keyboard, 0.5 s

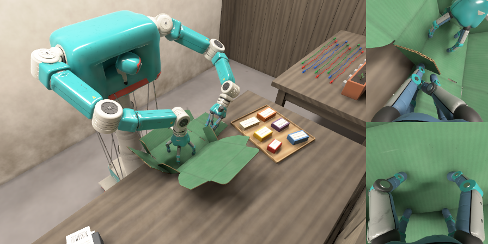R -24 882 761, 1 100 0, 99 0 -16, 99, tips 0 -56 123, 56 0 123, 0 56 123, -57 0 123. L 113 834 866, -49 69 -53, -67 -69 -29, 0, tips 0 -21 112, 16 0 131, 0 -25 130, -18 0 131. Base. Camera 1676, -1 67 74, 100 2 0

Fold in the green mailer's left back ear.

R> x1 L> a23 f2 s21 k9 e12 l9 index -1 0 0 ring 3 0 -2
